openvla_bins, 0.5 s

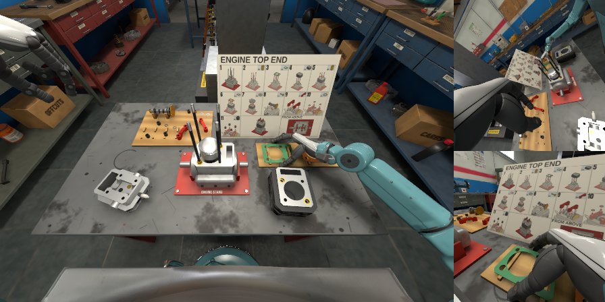R 195 6 571, -64 43 63, -8 -86 50, 92, tips 15 -6 124, 21 100 126, 4 101 125. L -315 -109 281, 0 58 82, -87 41 -29, 11, tips 15 -28 125, 15 -65 126, 6 -43 74. Base. Head 0 55. Camera 495, 0 -57 -82

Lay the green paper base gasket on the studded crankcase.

128 128 128 128 128 128 179 130 142 130 128 128 128 128 123 128 128 128 128 128 128 128 28 128 128 128 128 128 128 128 128 128 128 128 128 128 128
